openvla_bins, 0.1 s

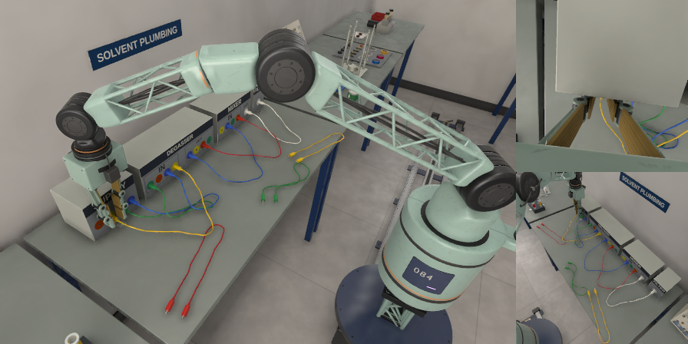R -423 128 992, -6 76 65, 52 -53 67, 29. Camera 1651, 5 -76 -65

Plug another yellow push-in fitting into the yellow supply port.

128 128 128 128 128 128 44
